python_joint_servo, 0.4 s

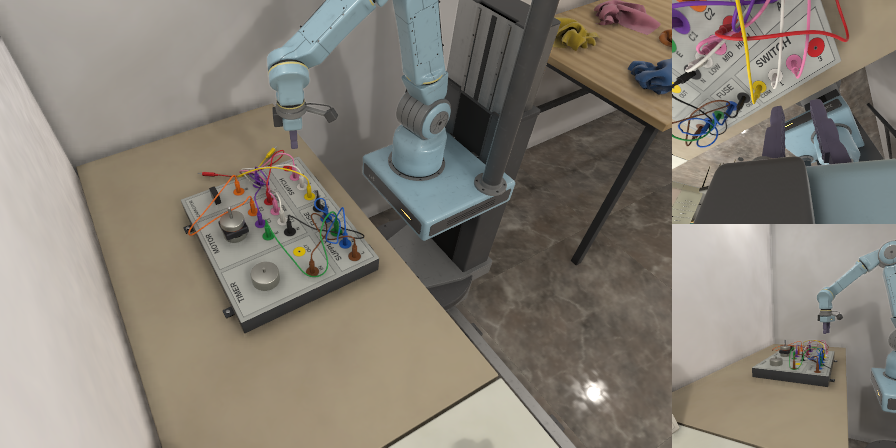R joints -8 8 -12 120 -15 60 2, 435 -20 177, 1 -1 -100, -38 -92 0, 27. Torso joints 428. Base. Camera 797 848 918, -32 -59 -74, -87 49 -2
arm.servo_j([-0.135, 0.139, -0.203, 2.091, -0.260, 1.055, 0.030])
arm.gripper.move(0.027)
torso.move(0.428)
base.move(0.000, 0.000, 0.000)

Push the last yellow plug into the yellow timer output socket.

arm.servo_j([0.021, 0.282, -0.226, 1.908, -0.342, 1.404, -0.459])
